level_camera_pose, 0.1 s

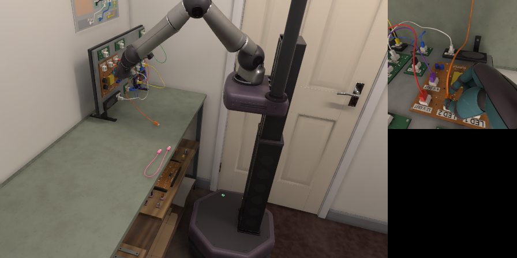R -341 522 1372, -60 5 80, 0 100 -6, 1, tips 15 36 124, 16 59 126, 7 45 63, -11 43 56, -22 42 50. Base. Camera 1667, 4 53 85, 100 -7 0
R415630593440505580500600494001t500500500i500500500m500500500r500500500l500500500 B500500500

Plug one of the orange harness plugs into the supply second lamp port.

R413630593440504580500600495000t502512496i502487495
